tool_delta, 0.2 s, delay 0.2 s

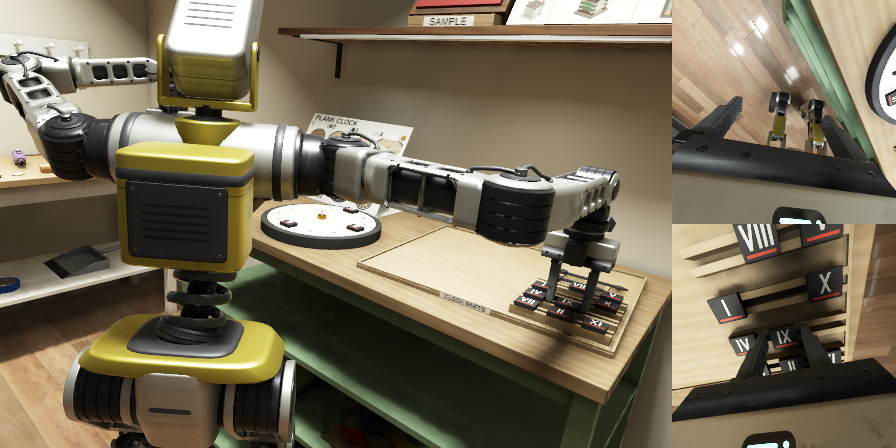R 447 346 787, 0 100 0, 78 0 -62, 47. L -359 217 1107, 0 100 0, 100 0 0, 110. Base. Camera 388, 2 29 96, 100 -8 0

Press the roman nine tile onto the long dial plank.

R500500497500500500478 B500500500
